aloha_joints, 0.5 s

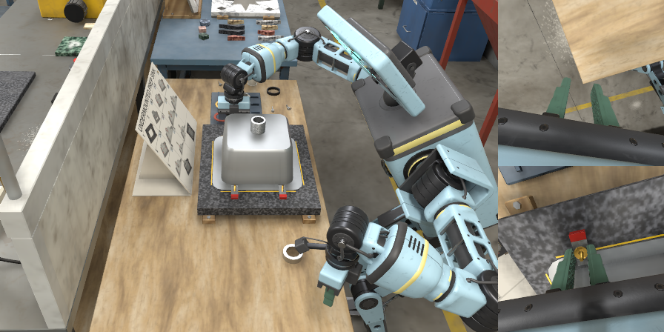R joints 134 48 -108 87 -80 79 127, 579 -311 78, 0 5 -100, -100 1 0, 19. L joints 148 92 -95 116 99 -108 -6, 371 486 190, 0 0 -100, -53 -85 0, 31. Torso joints 318. Base. Camera 608 1119 1076, -5 -77 -63, -100 4 3
[2.580, 1.605, -1.652, 2.031, 1.719, -1.889, -0.105, 0.28, 2.342, 0.842, -1.885, 1.521, -1.391, 1.382, 2.218, 0.17, 0.318, 0.000, 0.000, 0.000]

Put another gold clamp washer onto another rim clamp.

[2.580, 1.605, -1.652, 2.031, 1.719, -1.889, -0.105, 0.28, 2.335, 0.841, -1.887, 1.521, -1.395, 1.375, 2.218, 0.00, 0.318, 0.000, 0.000, 0.000]
